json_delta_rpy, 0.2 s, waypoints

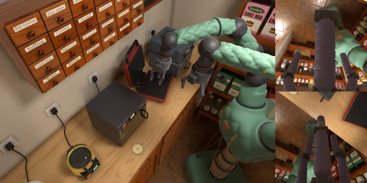R 635 -198 453, 19 1 -98, 41 -91 7, 46. L 495 -21 529, 0 0 -100, 0 -100 0, 102. Camera 825 517 1204, -8 -65 -76, -99 13 -1

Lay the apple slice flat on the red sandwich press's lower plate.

{"right": {"position": {"x": 28.3, "y": 49.9, "z": -43.8}, "rotation": {"roll": -0.6, "pitch": -2.4, "yaw": 4.5}}, "left": {"position": {"x": -0.2, "y": -0.4, "z": 0.5}, "rotation": {"roll": -0.1, "pitch": 0.0, "yaw": 0.0}}}
